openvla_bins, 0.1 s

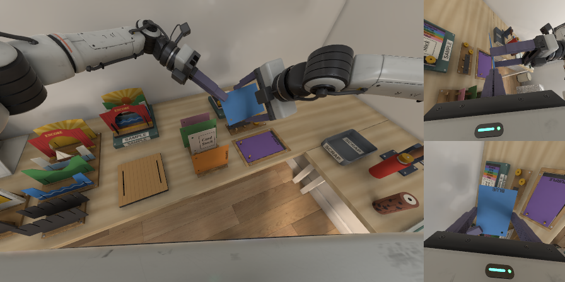R 105 -123 498, -33 -3 94, 37 92 16, 100. L 34 -138 482, 80 53 29, 32 3 -95, 1. Base. Head -2 54. Camera 503, 0 -59 -81

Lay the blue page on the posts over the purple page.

128 128 128 128 128 128 192 128 128 128 128 128 128 44 128 128 128 128 128
